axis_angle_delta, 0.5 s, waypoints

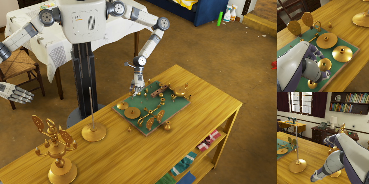R 550 -425 1178, 2 69 -72, 79 44 44, 96, tips 15 -12 123, 21 106 124, 4 106 125, -13 107 122, -28 104 102. L 420 215 893, 0 -37 -93, -100 1 0, 23, tips 15 -20 124, 15 -72 125, 6 -44 68, -10 -40 60, -21 -40 54. Base. Camera 1721 -324 2156, -68 31 -66, 38 93 4

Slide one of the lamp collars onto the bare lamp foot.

right position: 0.0 0.0 0.0
left position: 4.2 -6.1 10.0; rotation: 0.00 -0.03 -1.00 2.0; gripper: 0.8; thumb: 0.1 -1.3 -0.2; index: 0.2 1.3 -0.3; middle: 0.0 0.0 -0.4; ring: 0.0 -0.1 -0.4; little: 0.0 -0.1 -0.3
base: 0.0 0.0 0.0
